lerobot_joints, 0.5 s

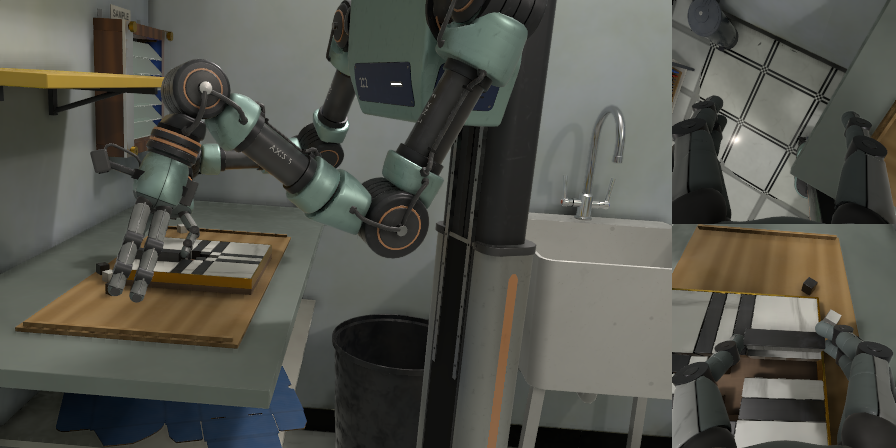R joints -3 34 92 80 -71 9, 468 -269 66, 29 68 -67, 95 -31 8, 82, tips 0 -52 145, 12 42 147, -12 52 146. L joints 16 -7 110 -17 -104 83, 546 243 175, 36 16 -92, 3 -99 -16, 126, tips 0 75 145, 12 -74 147, -12 -74 147. Torso joints 797. Base. Camera 562 973 410, -35 -91 -22, -94 34 6
{"right_j1.pos": -3.5, "right_j2.pos": 34.0, "right_j3.pos": 91.9, "right_j4.pos": 79.6, "right_j5.pos": -71.2, "right_j6.pos": 8.5, "right_grip.pos": 65, "right_thumb_x.pos": 0.0, "right_thumb_y.pos": -52.0, "right_thumb_z.pos": 145.4, "right_index_x.pos": 11.5, "right_index_y.pos": 42.2, "right_index_z.pos": 146.7, "right_middle_x.pos": -11.5, "right_middle_y.pos": 51.8, "right_middle_z.pos": 146.4, "left_j1.pos": 16.2, "left_j2.pos": -7.4, "left_j3.pos": 110.1, "left_j4.pos": -16.9, "left_j5.pos": -104.2, "left_j6.pos": 83.3, "left_grip.pos": 100, "left_thumb_x.pos": 0.0, "left_thumb_y.pos": 75.1, "left_thumb_z.pos": 145.4, "left_index_x.pos": 11.5, "left_index_y.pos": -74.1, "left_index_z.pos": 146.5, "left_middle_x.pos": -11.5, "left_middle_y.pos": -74.1, "left_middle_z.pos": 146.5, "t1.pos": 797.3, "forward.pos": 0.0, "left.pos": 0.0, "turn_left.pos": 0.0}

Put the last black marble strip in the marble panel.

{"right_j1.pos": -3.5, "right_j2.pos": 34.1, "right_j3.pos": 91.8, "right_j4.pos": 79.7, "right_j5.pos": -71.2, "right_j6.pos": 8.5, "right_grip.pos": 76, "right_thumb_x.pos": 0.0, "right_thumb_y.pos": -58.2, "right_thumb_z.pos": 145.3, "right_index_x.pos": 11.5, "right_index_y.pos": 55.3, "right_index_z.pos": 146.7, "right_middle_x.pos": -11.5, "right_middle_y.pos": 57.3, "right_middle_z.pos": 146.4, "left_j1.pos": 16.2, "left_j2.pos": -7.4, "left_j3.pos": 110.1, "left_j4.pos": -16.9, "left_j5.pos": -104.2, "left_j6.pos": 83.3, "left_grip.pos": 100, "left_thumb_x.pos": 0.0, "left_thumb_y.pos": 75.2, "left_thumb_z.pos": 145.4, "left_index_x.pos": 11.5, "left_index_y.pos": -74.1, "left_index_z.pos": 146.5, "left_middle_x.pos": -11.5, "left_middle_y.pos": -74.1, "left_middle_z.pos": 146.5, "t1.pos": 797.2, "forward.pos": 0.0, "left.pos": 0.0, "turn_left.pos": 0.0}
